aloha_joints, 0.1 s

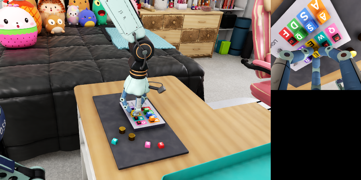R joints 4 41 97 4 34 150, 495 -26 49, -1 3 -100, -92 -39 0, 14, tips 0 -14 146, 12 7 145, -14 9 146. Torso joints 243. Base. Camera 240 -656 517, 33 81 -49, 94 -34 7
[0.065, 0.708, 1.689, 0.076, 0.600, 2.611, 0.10, 0.000, -0.014, 0.146, 0.012, 0.007, 0.145, -0.014, 0.009, 0.146, 0.243, 0.000, 0.000, 0.000]

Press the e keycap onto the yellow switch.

[0.065, 0.702, 1.690, 0.076, 0.604, 2.611, 0.09, 0.000, -0.015, 0.146, 0.013, 0.008, 0.145, -0.015, 0.010, 0.146, 0.243, 0.000, 0.000, 0.000]
